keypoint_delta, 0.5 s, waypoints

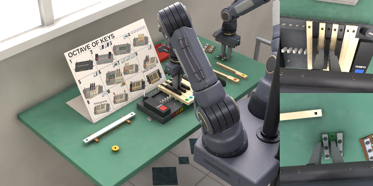R 397 1115 1823, 0 100 -1, -70 1 72, 21. L 137 1063 1509, 0 100 0, 71 0 70, 11. Base. Camera 1132, -1 59 81, 100 2 0

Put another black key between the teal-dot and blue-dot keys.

R500500500486500515515500485 L500501499511499511489499490 B500500500
